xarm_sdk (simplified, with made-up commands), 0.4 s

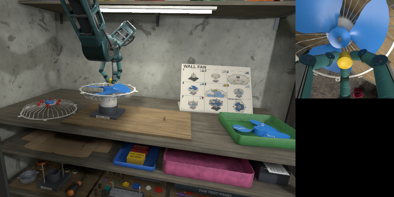R 365 349 197, 0 -1 -100, 77 -64 0, 24, tips 0 -20 151, 17 10 152, -18 10 152. Base. Camera 13 -514 370, 53 81 -27, 84 -54 5
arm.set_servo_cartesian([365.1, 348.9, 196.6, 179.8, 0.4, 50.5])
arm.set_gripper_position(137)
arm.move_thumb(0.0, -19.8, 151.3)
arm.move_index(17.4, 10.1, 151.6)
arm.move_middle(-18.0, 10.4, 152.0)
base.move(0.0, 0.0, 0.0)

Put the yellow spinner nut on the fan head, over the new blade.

arm.set_servo_cartesian([359.3, 383.6, 194.3, 179.9, 0.2, 58.5])
arm.set_gripper_position(54)
arm.move_thumb(0.0, -0.2, 141.4)
arm.move_index(-7.8, -4.5, 134.9)
arm.move_middle(7.7, -4.4, 135.0)
